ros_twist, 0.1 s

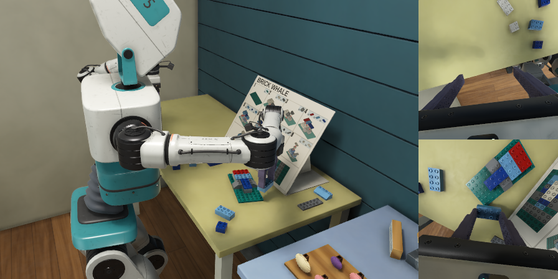R 519 -103 866, 0 0 -100, 85 53 0, 56. L 220 440 973, 0 0 -100, 0 -100 0, 128. Base. Camera -36 -1030 1569, 30 84 -45, 94 -33 1

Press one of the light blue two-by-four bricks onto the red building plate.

right_twist: {linear: {x: -0.016, y: 0.213, z: 0.007}, angular: {x: -0.02, y: 0.01, z: 1.22}}
right_gripper: {position: 0.046}
left_twist: {linear: {x: 0.000, y: 0.000, z: 0.000}, angular: {x: 0.00, y: 0.00, z: 0.00}}
left_gripper: {position: 0.128}
cmd_vel: {linear: {x: 0.000, y: 0.000}, angular: {z: 0.00}}
